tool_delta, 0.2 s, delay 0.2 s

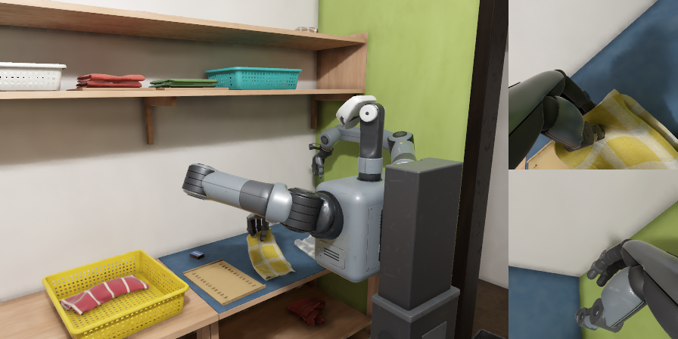R 311 388 1759, 0 100 0, -14 0 99, 45, tips 17 16 124, 26 78 124, 6 78 125, -15 78 121. L 15 549 1354, 0 100 -1, 55 -1 -84, 2, tips 16 -35 124, 24 -54 125, 6 -53 126, -13 -48 121. Base. Camera 663, 0 20 98, 100 2 0

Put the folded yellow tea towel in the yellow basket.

R500500500t500500500i501501500m500500500r500500500 L497508464500499497498t503477491i499514494m500508496r500501499 B500500500
